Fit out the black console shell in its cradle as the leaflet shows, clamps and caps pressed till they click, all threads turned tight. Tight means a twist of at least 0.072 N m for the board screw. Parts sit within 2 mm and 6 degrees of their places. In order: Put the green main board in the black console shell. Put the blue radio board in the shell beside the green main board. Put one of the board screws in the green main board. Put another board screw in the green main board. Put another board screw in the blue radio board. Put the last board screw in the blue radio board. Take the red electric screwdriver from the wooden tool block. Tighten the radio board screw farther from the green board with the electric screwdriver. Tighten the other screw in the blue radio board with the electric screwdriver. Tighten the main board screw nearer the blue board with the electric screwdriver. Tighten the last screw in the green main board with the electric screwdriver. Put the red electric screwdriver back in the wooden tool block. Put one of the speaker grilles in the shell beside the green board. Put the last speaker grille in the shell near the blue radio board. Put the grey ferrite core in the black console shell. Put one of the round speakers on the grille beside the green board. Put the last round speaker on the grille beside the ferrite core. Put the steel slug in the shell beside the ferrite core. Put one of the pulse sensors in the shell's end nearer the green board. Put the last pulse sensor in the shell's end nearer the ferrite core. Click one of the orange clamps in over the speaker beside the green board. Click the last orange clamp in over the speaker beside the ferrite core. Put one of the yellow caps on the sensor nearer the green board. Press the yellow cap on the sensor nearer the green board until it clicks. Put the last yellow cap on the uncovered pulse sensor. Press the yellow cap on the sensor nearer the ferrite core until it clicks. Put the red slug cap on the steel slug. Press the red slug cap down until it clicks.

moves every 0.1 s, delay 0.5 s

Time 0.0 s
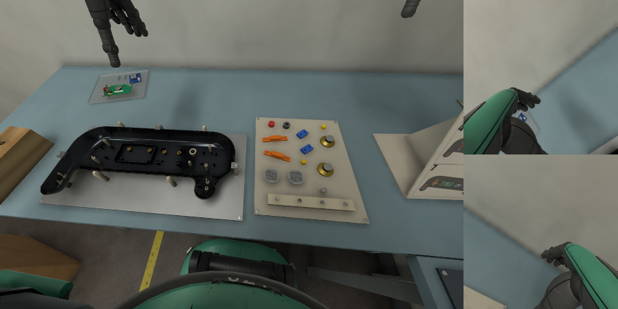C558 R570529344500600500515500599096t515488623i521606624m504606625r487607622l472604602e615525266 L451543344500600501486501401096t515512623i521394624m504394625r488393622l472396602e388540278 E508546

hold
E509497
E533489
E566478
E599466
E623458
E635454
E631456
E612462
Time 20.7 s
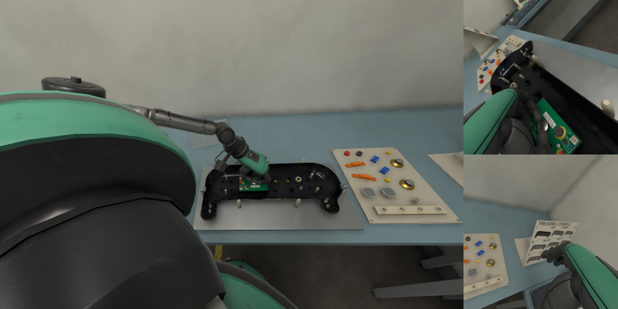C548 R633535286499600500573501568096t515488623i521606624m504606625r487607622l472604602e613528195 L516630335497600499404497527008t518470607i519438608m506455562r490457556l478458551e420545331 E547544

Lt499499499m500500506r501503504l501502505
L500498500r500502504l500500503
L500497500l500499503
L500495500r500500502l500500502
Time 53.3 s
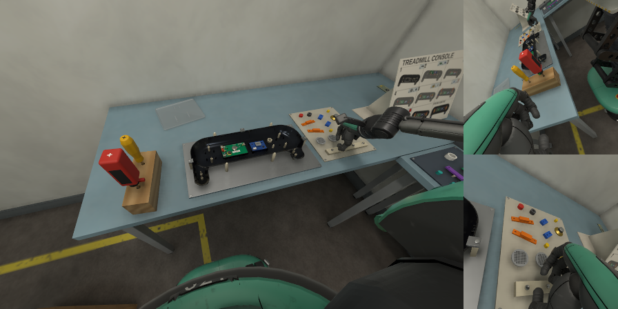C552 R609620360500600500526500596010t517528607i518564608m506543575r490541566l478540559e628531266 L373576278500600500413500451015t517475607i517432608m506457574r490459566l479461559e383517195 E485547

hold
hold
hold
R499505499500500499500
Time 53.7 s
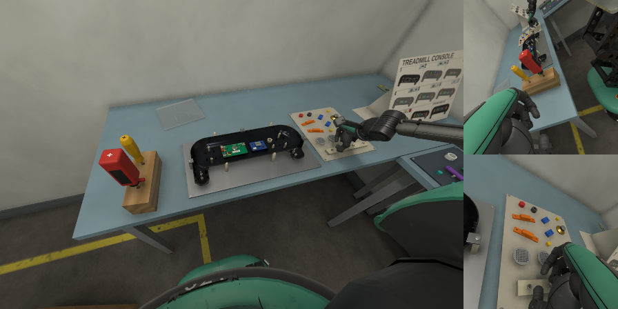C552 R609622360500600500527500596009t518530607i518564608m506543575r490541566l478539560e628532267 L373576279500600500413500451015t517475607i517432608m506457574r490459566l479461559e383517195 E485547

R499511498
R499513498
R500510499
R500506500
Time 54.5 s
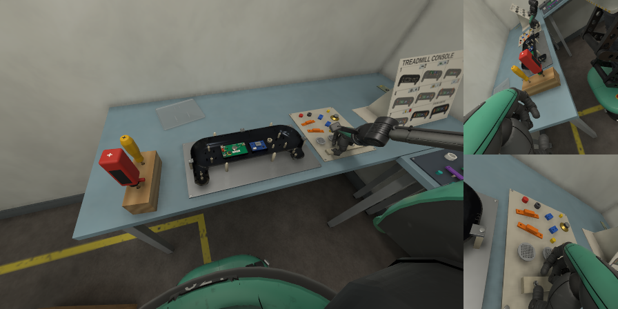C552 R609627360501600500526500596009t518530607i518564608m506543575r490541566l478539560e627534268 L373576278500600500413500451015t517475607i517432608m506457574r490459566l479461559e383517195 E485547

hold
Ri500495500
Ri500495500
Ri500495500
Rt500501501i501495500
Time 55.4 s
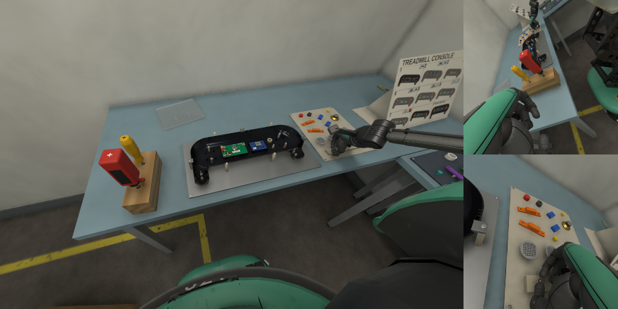C552 R609629360501600500526500596001t518535606i518558608m506543574r490541566l478539560e627535269 L373576279500600500413500451015t517475607i517432608m506457574r490459566l479461559e383517195 E485547

Rl501500497
Rt501505498i501495498m500500497r500500497
R500499499m500500497r500500497l500500497
R500497500m500500497r500500497
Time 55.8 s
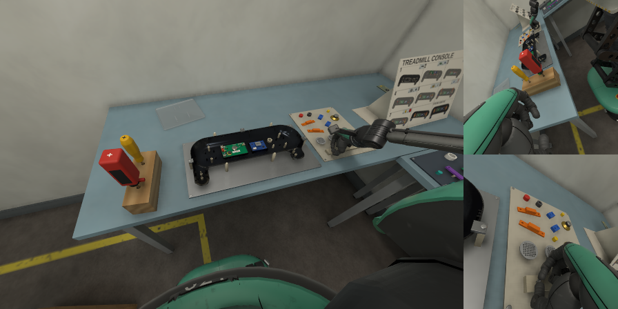C552 R609629360501600500526500596000t518535607i519554608m506543574r490541566l478539560e627535269 L373576279500600500413500451015t517475607i517432608m506457574r490459566l479461559e383517195 E485547

R500495500t500505497m500500497r500500497l500500498
R500492500m500500497r500500497l501501498
R500484500
R500472500i501495497m500500497r500501497l500501498
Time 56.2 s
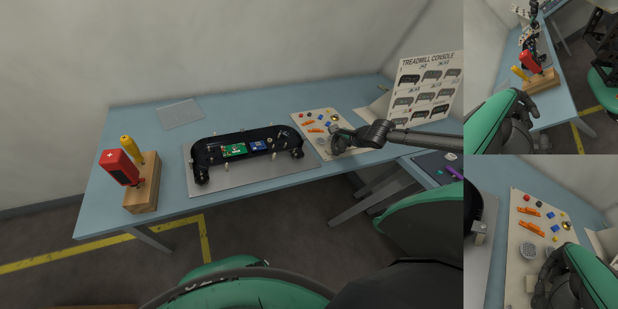C552 R609629360501600500526500596000t518535606i519554608m506543571r490540563l479539557e627535269 L373576279500600500413500451015t517475607i517432608m506457574r490459566l479461559e383517195 E485547

R494462500500498500500
R483458500500494500500m500500497l500500498
R468466500500491500500
R455482500500487500500m500501498r499501499l500501499
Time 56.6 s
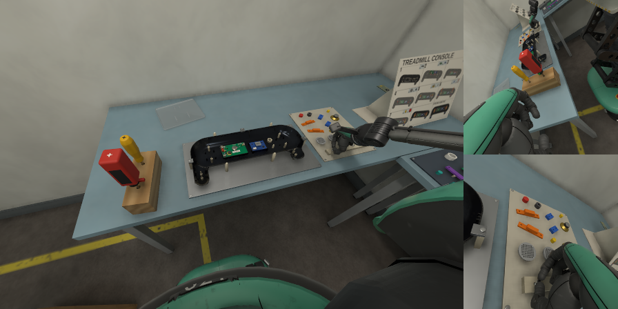C552 R609626359501600500526500596000t518535606i519554609m506543567r490540560l479540554e627534268 L373576278500600500413500451015t517475607i517432608m506457574r490459566l479461559e383517195 E485547

R448494501499485500500
R446499501499485500500
R446500500500484501500
R446500500500484501500
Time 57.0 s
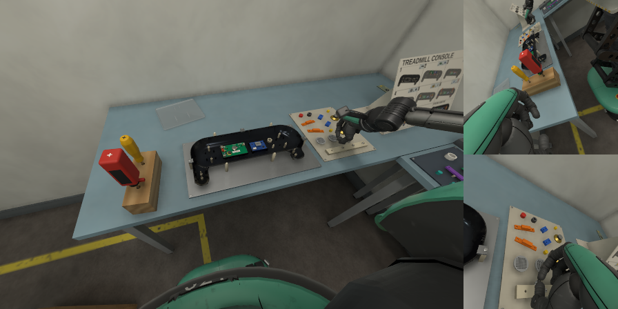C552 R604610360501600501521499598000t518535606i519554609m506543564r490541557l479541552e628527264 L373576279500600500413500451015t517475607i517432608m506457574r490459566l479461559e383517195 E485547

R446500500500485500500t501505498m500501500r500501499
R445500500500485500500
R446500500500484500500
R446500501500484500500e483524526
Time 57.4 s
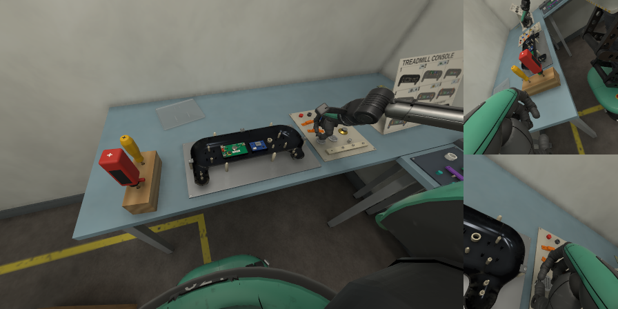C552 R578607360501600500496500600000t518535606i519554609m506544563r490542557l478542551e627533269 L373576278500600500413500451015t517475607i517432608m506457574r490459566l479461559e383517195 E485547

R446500501500485500500
R446500500500485501500
R446499500500484501500
R446500500500484500500
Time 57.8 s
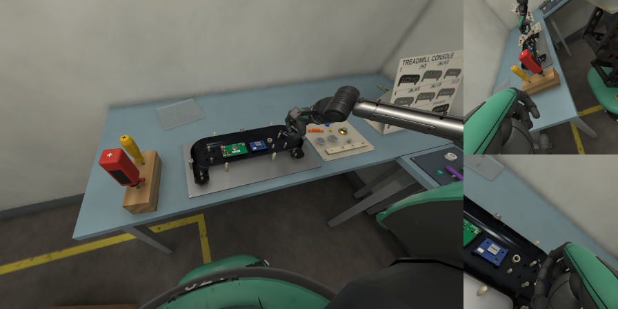C552 R557608360501600500476501597000t518535606i520554609m506545563r490543556l478542551e624542277 L373576279500600500413500451015t517475607i517432608m506457574r490459566l479461559e383517195 E485547

R446501500500485500500
R446503500500485500500
R453512500500487500500
R467529500500491501500e476514510
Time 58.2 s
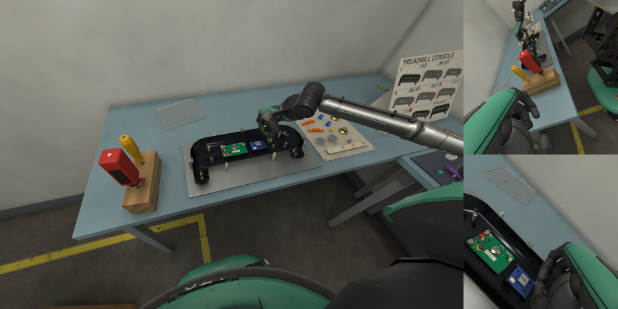C552 R534608360501600500454501589000t518535606i520554609m506545563r490543556l478542551e615553288 L373575278500600500413500451015t517475607i517432608m506457574r490459566l479461559e383517195 E485547

R482538499501495501500e485512503
R494534499501498501500
R500522500
R501509500
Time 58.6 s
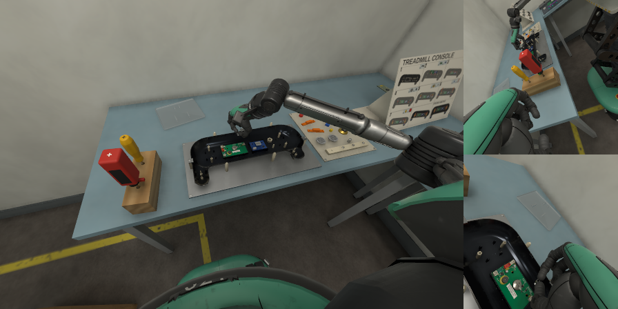C552 R510609361502600499434502575000t518535606i520554609m506545563r490543556l478542551e601561299 L373575278500600500413500451015t517475607i517432608m506457574r490459566l479461559e383517195 E485547

R501502500500500500500
hold
hold
R501501501501500503500
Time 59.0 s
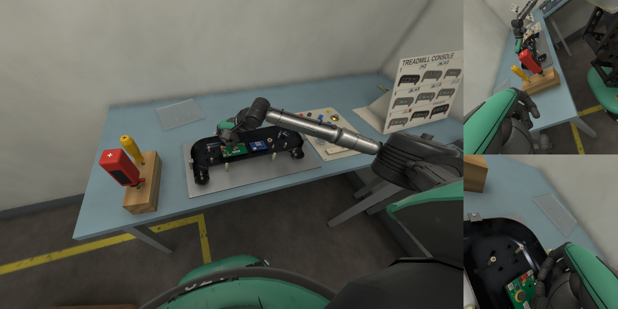C552 R503624361501600500429501571000t518535606i520554609m506545563r490543556l478542551e593568302 L373576279500600500413500451015t517475607i517432608m506457574r490459566l479461559e383517195 E485547

R501502501502500507500
R501503500502500506500
R501504500501500504500
R500504500
R500504500
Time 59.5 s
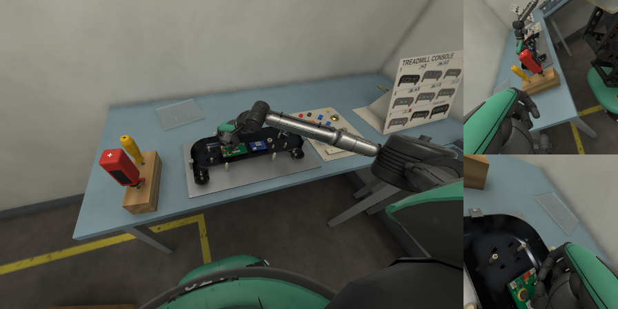C552 R503625361501600500429501571000t518535606i520554609m506545563r490543556l478542551e594568301 L373576279500600500413500451015t517475607i517432608m506457574r490459566l479461559e383517195 E485547

R500502500
hold
hold
hold
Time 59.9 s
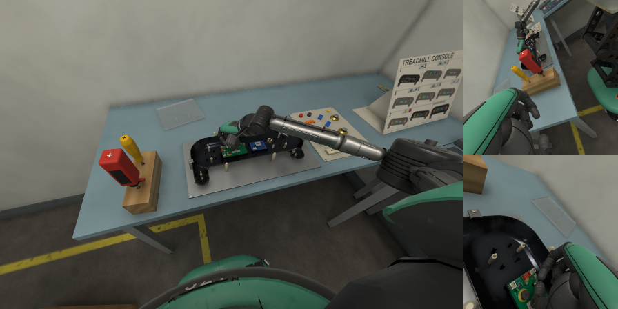C552 R503626361493600502429494570000t518535606i520554609m506545563r490543556l478542551e595569299 L373576279500600500413500451015t517475607i517432608m506457574r490459566l479461559e383517195 E485547

R500500500
R500501500
hold
R500502500
R500502500
hold
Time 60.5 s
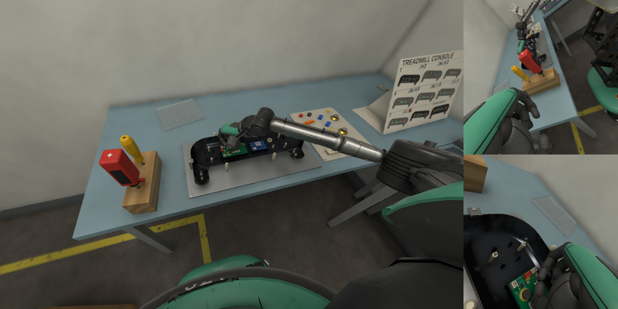C552 R503627361493600502429494570000t518535606i520554609m506545563r490543556l478542551e595569299 L373576279500600500413500451015t517475607i517432608m506457574r490459566l479461559e383517195 E485547

hold
Rt501504498i500496497
Rt500501499i500499499
R500500500t500499500i500501500
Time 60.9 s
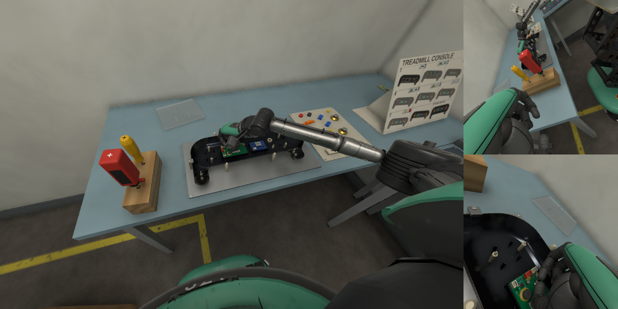C552 R503628361493600502429494570000t518535606i520554609m506545563r490543556l478542551e595570299 L373576279500600500413500451015t517475607i517432608m506457574r490459566l479461559e383517195 E485547

Rt500498500
Rt500497500i500503500
Rt500495501i500507500m500499503r500499502l500499501
Rt500497500i499507499m500499506r500497503l500498504
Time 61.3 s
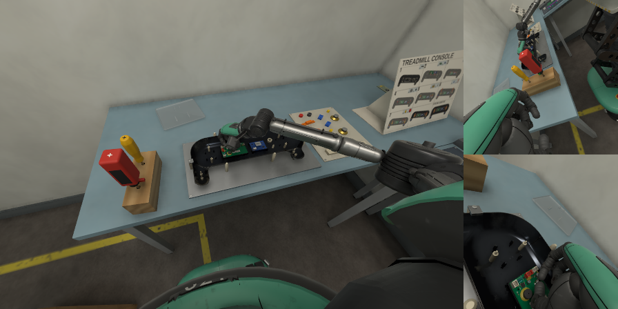C552 R503628361493600502429494570000t518535606i519554609m506545563r490543556l478542551e595570299 L373576279500600500413500451015t517475607i517432608m506457574r490459566l479461559e383517195 E485547

Rt499500500r500498506l500499503
Rm500500506r500499504l501499505
R500498500m500500505r500500503l501499504
R500496500m500499505r500500502l501499504
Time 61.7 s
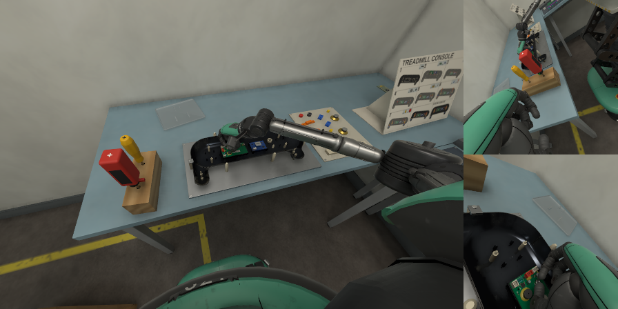C552 R503628361493600502429494570002t518533606i519556609m506545563r490543556l478542551e595570299 L373576279500600500413500451015t517475607i517432608m506457574r490459566l479461559e383517195 E485547

R500494500r500500502
R500491500r500500502
R500480500r500500502l500500501
R503468500r500500502
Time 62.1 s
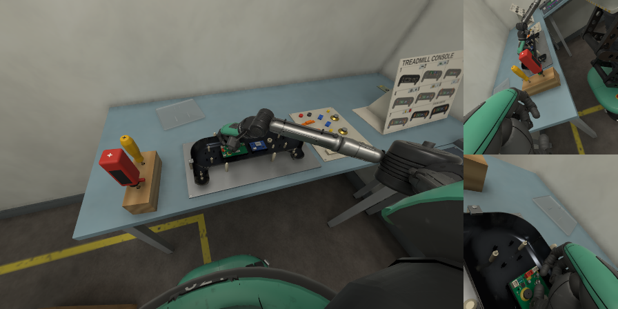C552 R503628361493600502429494570006t517532606i518562608m506544570r490540561l478540556e595570299 L373576279500600500413500451015t517475607i517432608m506457574r490459566l479461559e383517195 E485547

R512460500500501500500
R524460500500502500500r500500501
R538474500500503499500
R549490501499503499500
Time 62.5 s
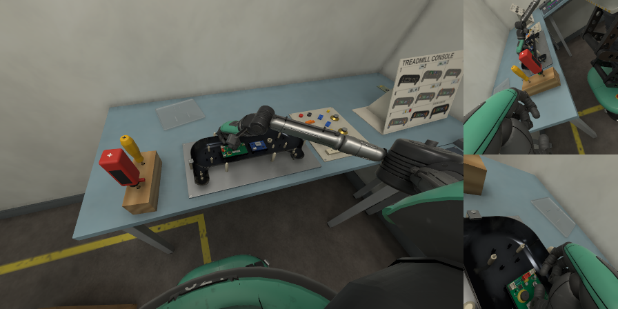C552 R503625361493600502429494570005t517532606i518562608m506543574r490540564l479539559e596569299 L373576279500600500413500451015t517475607i517432608m506457574r490459566l479461559e383517195 E485547

R554498502499503499500
R554500502499503499500
R554500501499503499500
R554500501499504499500
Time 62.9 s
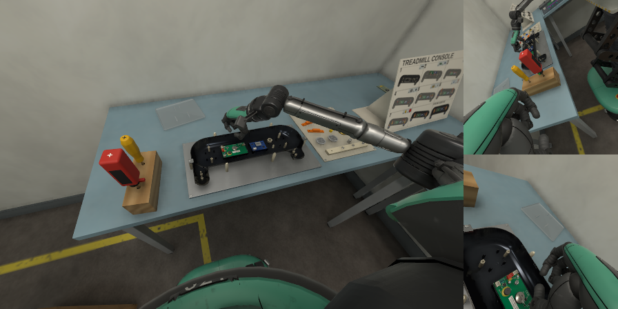C552 R510608361493600503431493572005t517532606i518562608m506543574r490540566l478539560e601563299 L373576279500600500413500451015t517475607i517432608m506457574r490459566l479461559e383517195 E485547

R554500501499504499500
R554500502499503499500
R554500502499503499500
R553500502500504499500
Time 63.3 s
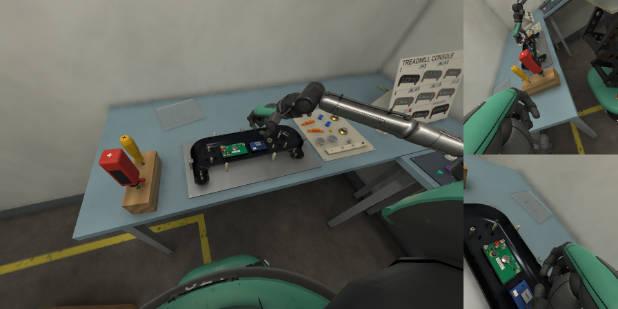C552 R534607362495600502434495575005t517532606i518562608m506543574r490540566l478539560e614554289 L373576279500600500413500451015t517475607i517432608m506457574r490459566l479461559e383517195 E485547

R553500501500504498500
R554500501499503498500
R554500501499503499500
R553500501499504499500
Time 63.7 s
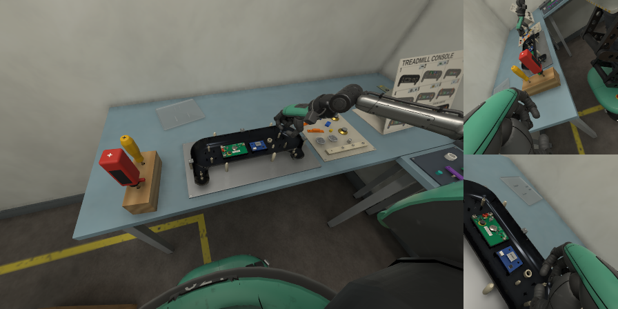C552 R557607362496600502438496579005t517532606i518562608m506543574r490540566l478539560e623543278 L373576279500600500413500451015t517475607i517432608m506457574r490459566l479461559e383517195 E485547

R553500502500504499500
R554500502500503499500
R554501501499503499500
R551504501499503499500
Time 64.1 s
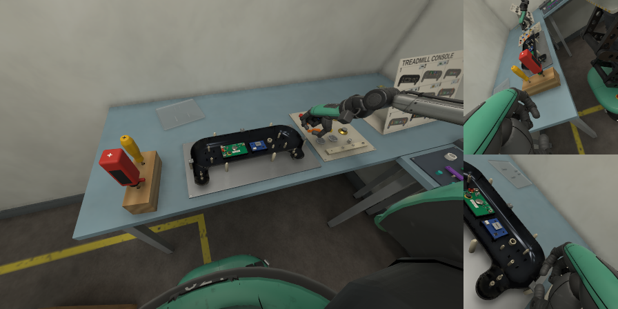C552 R581607363498600501443498582005t517532606i518562608m506543574r490540566l478539560e627534270 L373576279500600500413500451015t517475607i517432608m506457574r490459566l479461559e383517195 E485547

R541519501500503499500
R528534501500502499500
R514536500
R504528500
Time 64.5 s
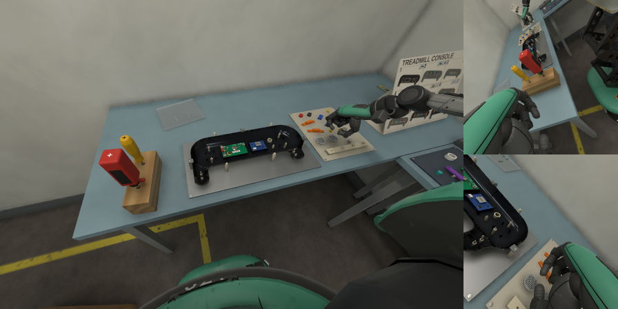C552 R604607363499600501447499585005t517532606i518562608m506543574r490540566l478539560e628530266 L373576279500600500413500451015t517475607i517432608m506457574r490459566l479461559e383517195 E485547

R500515500
R499504500
hold
hold
